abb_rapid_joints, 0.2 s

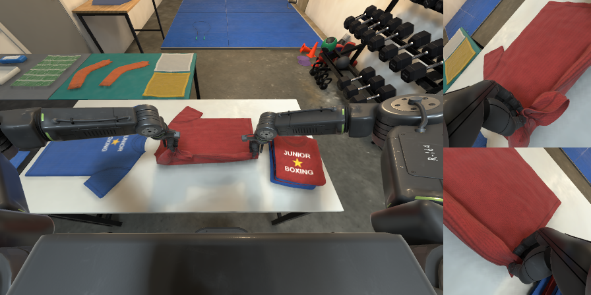R joints 87 38 -118 103 70 -58 69, 456 -142 52, -46 -4 -89, 89 6 -46, 1, tips 13 35 102, 18 49 105, 3 50 105, -11 46 103, -23 47 91. L joints 91 54 -113 118 63 -62 66, 447 195 116, -34 3 -94, -94 9 34, 0, tips 13 -35 103, 18 -47 105, 4 -48 104, -11 -44 102, -23 -45 92. Torso joints 766. Base. Head 0 57. Camera 124 0 623, 55 0 -84, 0 -100 0
T_ROB_R: MoveAbsJ [87.1,37.9,-118.2,102.7,69.7,-57.7,69.3], vmax, fine, tool0;
T_ROB_R: g_MoveTo 1.4;
T_ROB_R: Set_thumb [13.3,35.1,102.5];
T_ROB_R: Set_index [18.0,48.6,104.6];
T_ROB_R: Set_middle [3.5,49.6,104.6];
T_ROB_R: Set_ring [-10.6,45.8,102.6];
T_ROB_R: Set_little [-23.0,46.7,91.5];
T_ROB_L: MoveAbsJ [91.5,54.2,-113.2,117.5,63.3,-62.5,66.4], vmax, fine, tool0;
T_ROB_L: g_MoveTo 0.1;
T_ROB_L: Set_thumb [12.8,-34.8,102.7];
T_ROB_L: Set_index [17.8,-47.2,104.8];
T_ROB_L: Set_middle [3.5,-47.8,104.1];
T_ROB_L: Set_ring [-10.5,-43.6,102.4];
T_ROB_L: Set_little [-22.8,-45.3,92.0];
Set_torso [765.9];
Set_base [0.0,0.0,0.0];
Set_head [-0.1,56.7];

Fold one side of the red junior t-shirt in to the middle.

T_ROB_R: MoveAbsJ [86.5,36.0,-117.0,97.2,77.6,-59.1,62.8], vmax, fine, tool0;
T_ROB_R: g_MoveTo 0.0;
T_ROB_R: Set_thumb [13.4,40.4,100.3];
T_ROB_R: Set_index [17.5,44.6,102.7];
T_ROB_R: Set_middle [3.5,48.2,104.1];
T_ROB_R: Set_ring [-10.6,46.4,102.5];
T_ROB_R: Set_little [-22.9,46.6,91.5];
T_ROB_L: MoveAbsJ [91.4,50.5,-112.0,109.7,71.1,-63.1,61.0], vmax, fine, tool0;
T_ROB_L: g_MoveTo 0.0;
T_ROB_L: Set_thumb [13.9,-41.5,100.6];
T_ROB_L: Set_index [17.3,-41.6,102.8];
T_ROB_L: Set_middle [3.6,-47.3,103.4];
T_ROB_L: Set_ring [-10.6,-43.5,102.4];
T_ROB_L: Set_little [-23.2,-45.7,92.0];
Set_base [-0.1,0.1,0.0];
